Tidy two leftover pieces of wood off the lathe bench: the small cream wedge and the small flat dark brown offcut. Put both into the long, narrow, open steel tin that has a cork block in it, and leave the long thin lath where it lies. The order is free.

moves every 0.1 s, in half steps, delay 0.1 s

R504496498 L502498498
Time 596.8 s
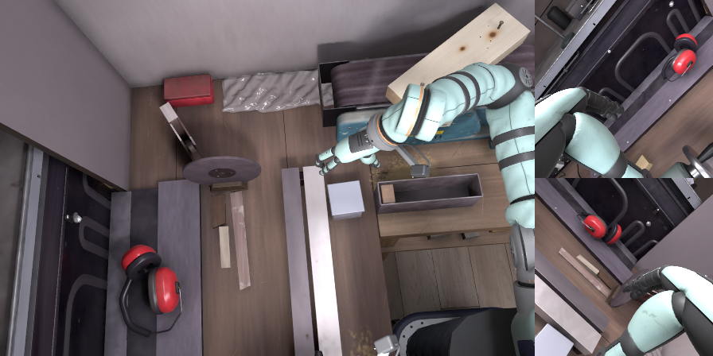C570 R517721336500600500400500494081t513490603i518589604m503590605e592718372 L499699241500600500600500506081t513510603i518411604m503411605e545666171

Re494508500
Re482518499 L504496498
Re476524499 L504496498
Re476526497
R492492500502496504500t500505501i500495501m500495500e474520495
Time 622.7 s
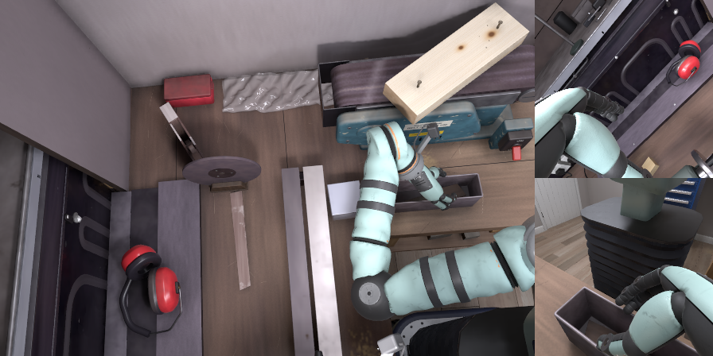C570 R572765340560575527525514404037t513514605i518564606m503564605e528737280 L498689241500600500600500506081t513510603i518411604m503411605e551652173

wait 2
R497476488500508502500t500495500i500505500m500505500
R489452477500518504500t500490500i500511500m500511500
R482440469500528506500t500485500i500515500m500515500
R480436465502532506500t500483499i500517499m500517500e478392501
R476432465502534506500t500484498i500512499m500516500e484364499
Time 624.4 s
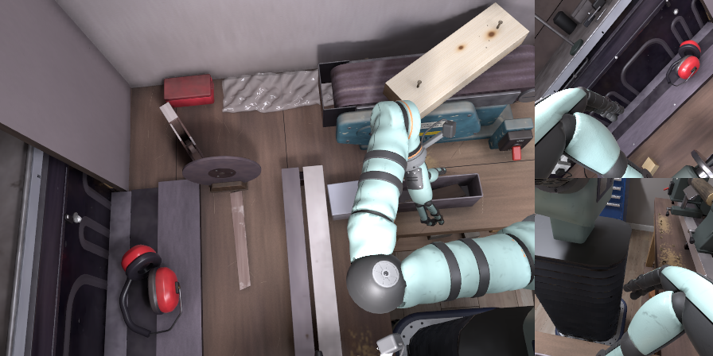C570 R562742327560580504483517403081t513490603i518589604m503589605e524693280 L498689241500600500600500506081t513510603i518411604m503411605e551652173

hold
hold
hold
hold
hold
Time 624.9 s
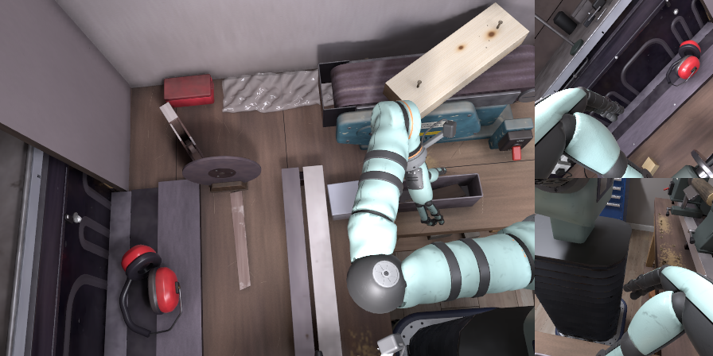C570 R562742327560580504483517403081t513490603i518589604m503589605e524693280 L498689241500600500600500506081t513510603i518411604m503411605e551652173

hold
hold
hold
hold
hold
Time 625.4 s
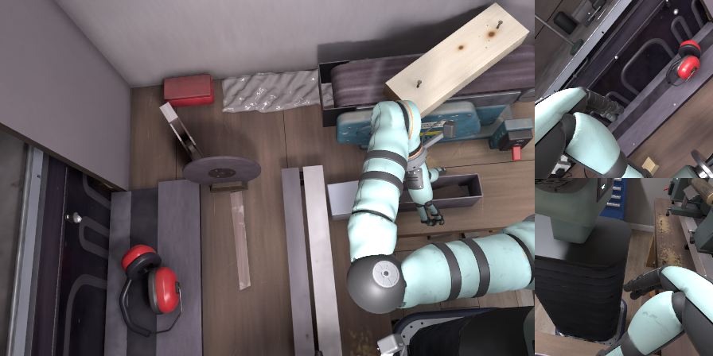C570 R562742327560580504483517403081t513490603i518589604m503589605e524693280 L499689241500600500600500506081t513510603i518411604m503411605e551652173

done
